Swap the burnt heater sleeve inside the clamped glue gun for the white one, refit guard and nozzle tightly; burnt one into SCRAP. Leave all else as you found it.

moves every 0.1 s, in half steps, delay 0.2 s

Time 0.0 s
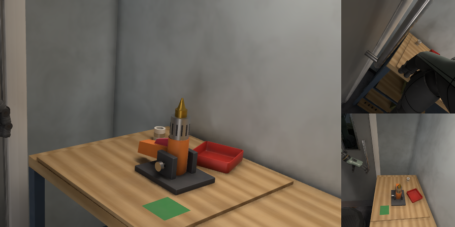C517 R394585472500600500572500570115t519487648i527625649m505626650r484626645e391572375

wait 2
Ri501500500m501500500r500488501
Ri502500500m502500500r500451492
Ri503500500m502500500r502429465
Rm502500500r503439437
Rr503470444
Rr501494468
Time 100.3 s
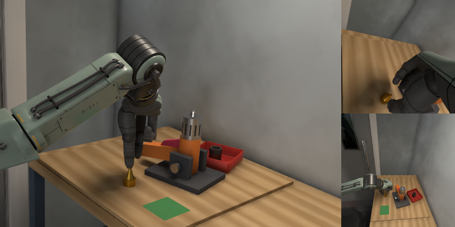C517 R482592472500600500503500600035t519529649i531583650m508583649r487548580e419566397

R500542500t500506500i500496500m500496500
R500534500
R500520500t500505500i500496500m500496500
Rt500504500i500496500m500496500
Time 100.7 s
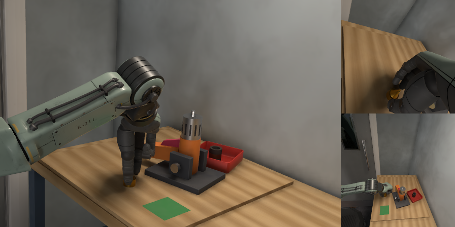C517 R482601472500600500503500600032t519531649i531582650m508582649r487548580e417566396

Rt500504500i500496500m500496500
Rt500500499i500496500m500496500
Ri500496500m500496500
Rt500499500i500501500m500496500
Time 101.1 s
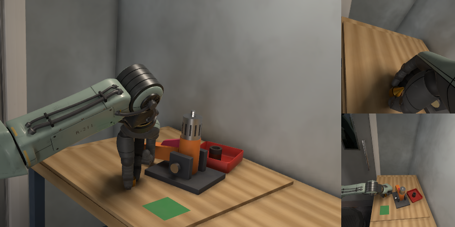C517 R482603472500600500503500600023t520535649i531577650m508577650r487548580e417567396

Rm500496500
Rt500506499i500498499m500499499r500500499
Rt501512497i499494499m500497498r500500496
Rt501510497m500498498
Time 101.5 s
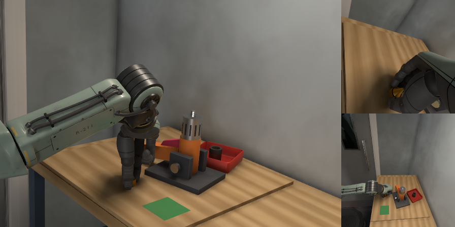C517 R482603472500600500503500600022t519534649i531576650m508573650r487548580e417567396

R500496500t501508498i499496499r500500496
R500476500t501509498i499495499m500497499r500500497
R500450500m500496499r500500497
R500432500t501510497i499494498m500495498r500500497
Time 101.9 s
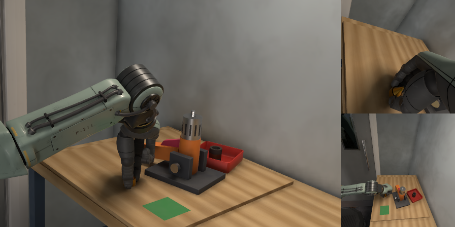C517 R482603472500600500503500600019t520536648i531575650m508574649r487549576e417567396

R502422501500498500500t501511497i499493498r500501497
R503410502500494500500t501513496m500494497r500501497
R507398505499492502500t501514496i499492497r500501497
R514394508499488502500t501515496i499491497m500493497r500501497
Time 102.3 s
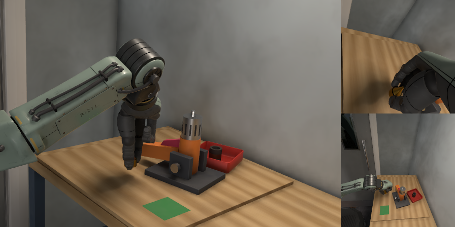C517 R482590472500600500502500600018t520536648i531574650m508573649r487549572e420565398

R524396512500482500500m500493498
R541410519499474502500r500502498
R556428525499468502500
R566450532500464500500
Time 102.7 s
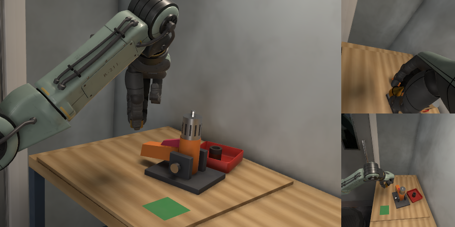C517 R485567474501600500493500600018t520537648i531574650m508573649r487550568e432559405

R567468533502464501500
R562482529502466501500
R555490526500468500500
R549496525501470498500
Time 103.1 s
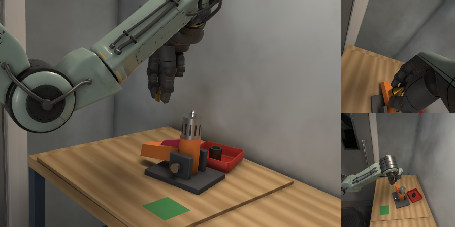C517 R498556480500600500467500594018t520537648i531574650m508573650r487552567e451543415

R544502521501472498500
R539510518501474498500
R528524512501480498500
R517536507501490498500
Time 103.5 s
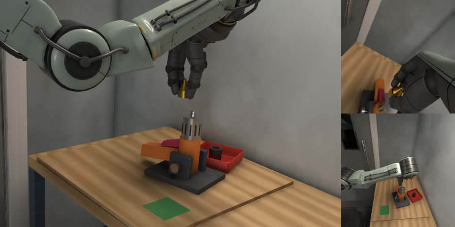C517 R510555486499600500445500584018t520537648i531574650m508573650r487552567e462528422

R508524503500496497500
R502506501
hold
hold
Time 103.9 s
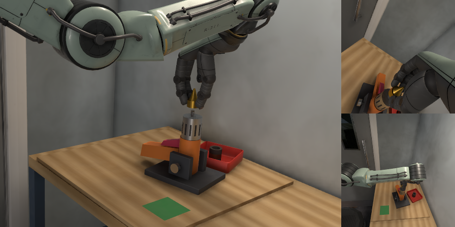C517 R514561488500600500437500578018t520537648i531574650m508573650r487552567e466521424

hold
R500506500
R501510498
R501510498
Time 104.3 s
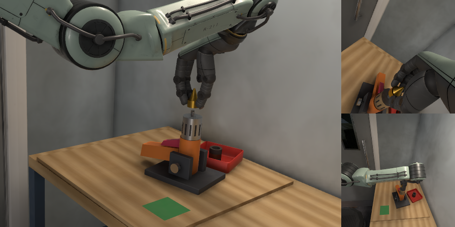C517 R514560488500600500437500578018t520537648i531574650m508573650r487552567e466521424

R502510501
R500510500
R500510500
R500508500
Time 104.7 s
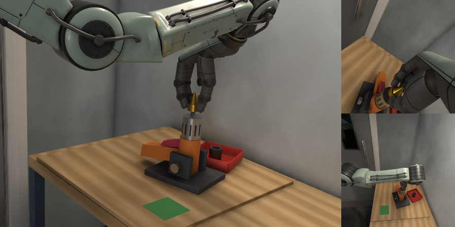C517 R514563488500600500437500578018t520537648i531574650m508573650r487552567e465522424

R500504500
hold
hold
R500500500500516500500
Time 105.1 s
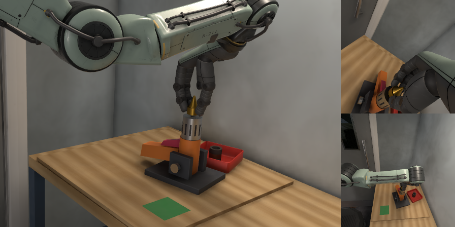C517 R514565488500600500437500578018t520537648i531574650m508573649r487552567e465522424

R500500500500534500500t502513497i498493498m499494498
R500500500500550500500m499495498
R500502500500562500500t502512497
R500502500500570500500t501512497
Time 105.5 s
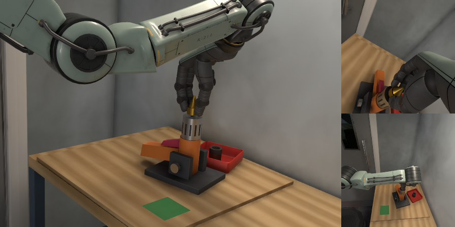C517 R514564488500600500451500587018t520536648i531574650m508572649r487552567e463527422

R500502500500576500500
R499502502500580500500
R499502502500582500500i499493498m500496498
R499502502498582499500
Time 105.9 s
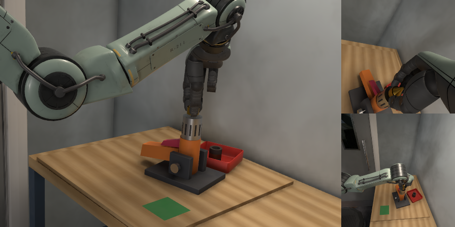C517 R514565488499600500512500599018t520536648i531574650m507572649r487552567e450544416

R499502502498580499500t501512497
R499502502500580497500
R499502502498582499500
R500502503498582499500
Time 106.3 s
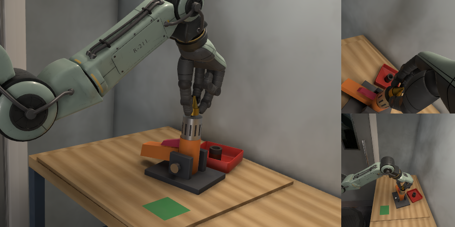C517 R514565488499600500562500579018t519536648i531573650m507573649r487552567e441550416

R500502503498580499500
R499502502498582499500
R500502503497582500500
R500502503497584500500
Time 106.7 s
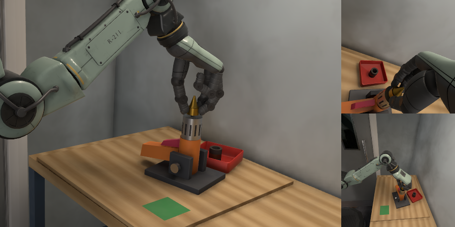C517 R514565488500600501598500520018t519536648i531573650m507573649r487552567e434551423

R499502502497584500500
R500502503497584500500
R500502503497576500500t502508498i499496499m500497499
R499500502497548500500t501502500i500499500m500499500
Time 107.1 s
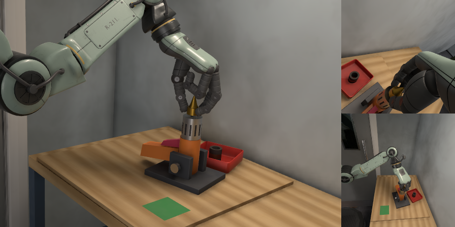C517 R514565488500600501591500458018t518536648i531573650m507573649r487552567e435542435

R499500502497520500500t501500500i500501500m500501500
Rt500499500
R500502500499500502500i500501500
Rt501499500i500501500m500501500
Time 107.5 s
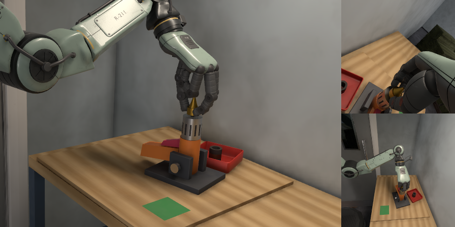C517 R514565488501600501579500438020t518535649i531574650m507574650r487552567e437537439

Rt501498500i500503500m500502500
R500500500500492500500t501497500m500503500
R500500500500462500500t500498500
R500500500499434502500t500500499m500501500
R498500499500422500500t500501500i500499500m500499500
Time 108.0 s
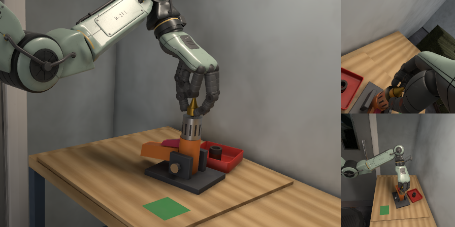C517 R514565488500600500583500444026t519532649i531577650m507577649r487552567e436540437

R498500499502418501500i500501500m500501500r500499503
R500500497502418501500r500498506
R501500498503418500500m501502500r500499506
R500500500503418500500t501500500r500499507
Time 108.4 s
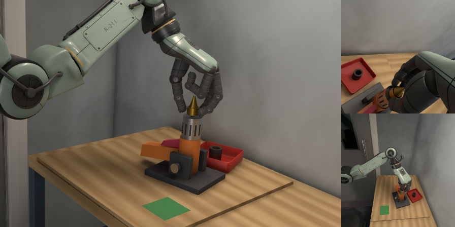C517 R514565488499600499600501500026t519533649i531577650m507577649r487551569e434549426

R500500500502420501500r500499506
R501500498502420501500r500498505
R501500498502420501500r500499503
R502500501502420501500
